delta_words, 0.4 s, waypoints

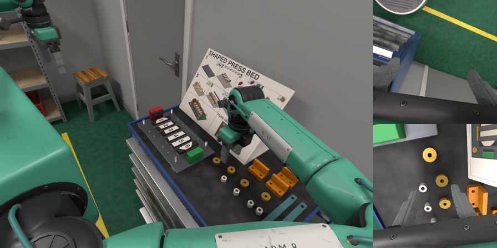R 168 503 452, -1 100 -1, 81 1 59, 52. L -427 318 665, 0 100 0, -73 0 69, 110. Base. Camera 593, 3 64 76, 100 -5 0

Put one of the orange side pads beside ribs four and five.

R right 100 down 1 near 36 tipaway 0 close 12 L right 0 tipaway 0 B500500500
